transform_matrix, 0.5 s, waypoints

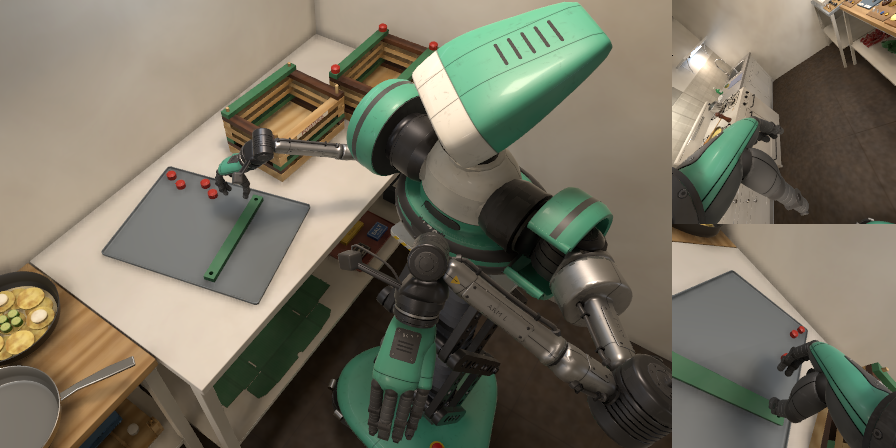R 209 -578 97, -1 0 -100, 43 -90 -1, 41, tips 15 19 125, 24 75 126, 7 74 126, -10 40 66, -21 39 60. L 409 198 450, 0 1 -100, -87 -50 0, 96, tips 15 12 123, 21 -106 124, 4 -106 125, -13 -107 122, -28 -104 102. Base. Camera 674 420 1244, -40 -49 -77, -76 65 -3
right matrix: 0.902 0.433 -0.010 0.209 0.433 -0.902 0.003 -0.578 -0.008 -0.007 -1.000 0.097; gripper: 0.041; thumb: 0.015 0.019 0.125; index: 0.024 0.075 0.126; middle: 0.007 0.074 0.126; ring: -0.010 0.040 0.066; little: -0.021 0.039 0.060
left matrix: 0.496 -0.868 -0.002 0.409 -0.868 -0.496 0.012 0.198 -0.011 -0.005 -1.000 0.450; gripper: 0.096; thumb: 0.015 0.012 0.123; index: 0.021 -0.106 0.124; middle: 0.004 -0.106 0.125; ring: -0.013 -0.107 0.122; little: -0.028 -0.104 0.102
base: 0.000 0.000 0.000

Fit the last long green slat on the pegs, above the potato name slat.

right matrix: 0.873 0.487 -0.008 0.271 0.487 -0.873 -0.001 -0.520 -0.007 -0.003 -1.000 0.053; middle: 0.006 0.074 0.125; little: -0.021 0.039 0.059
left matrix: 0.496 -0.868 -0.002 0.409 -0.868 -0.496 0.011 0.198 -0.011 -0.004 -1.000 0.450
